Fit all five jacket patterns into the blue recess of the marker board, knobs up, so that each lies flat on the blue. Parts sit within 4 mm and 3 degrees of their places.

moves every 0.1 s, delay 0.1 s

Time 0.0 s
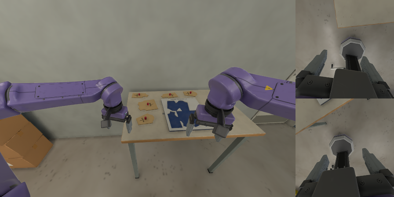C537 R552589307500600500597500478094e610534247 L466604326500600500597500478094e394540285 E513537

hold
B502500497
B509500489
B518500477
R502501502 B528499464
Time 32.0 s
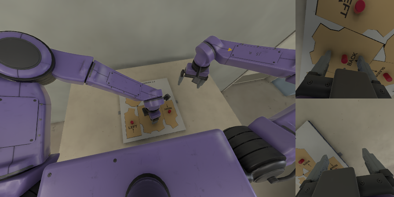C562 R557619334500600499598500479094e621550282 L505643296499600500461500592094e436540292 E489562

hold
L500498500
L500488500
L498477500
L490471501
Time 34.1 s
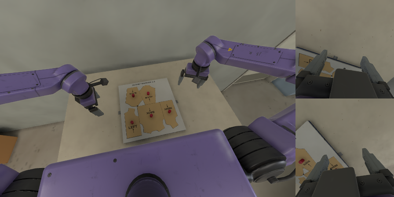C562 R557619334500600499598500479094e621550282 L434622303500600500461500592094e379535248 E489562

L441493505
L453494504
L466496503
L480497502
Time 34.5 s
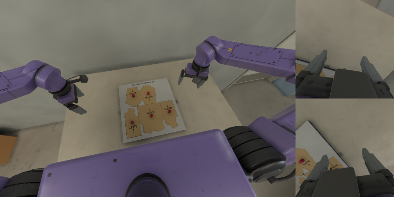C562 R557619334500600499598500479094e621550282 L413619305501600500461500592094e373541234 E489562

L490499501
hold
hold
L499500500
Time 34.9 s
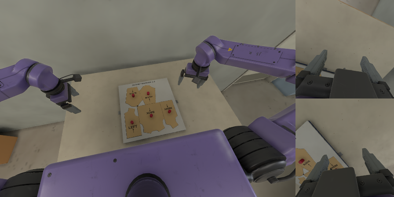C562 R557619334500600499598500479094e621549282 L410619305500600500461500592094e373541233 E489562

hold
hold
hold
hold
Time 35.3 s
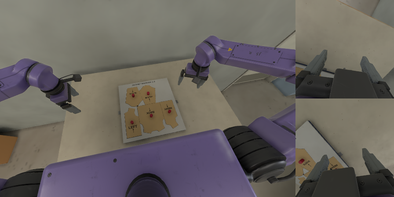C562 R557619334500600499598500479094e621549282 L409619305499600500461500592094e373541233 E489562

hold
hold
hold
hold
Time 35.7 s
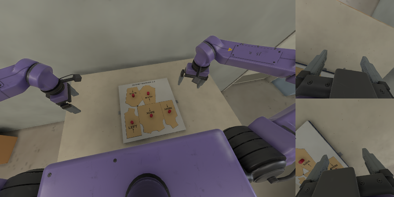C562 R557619334500600499598500479094e621549282 L409619305499600500461500592094e373541233 E489562

done
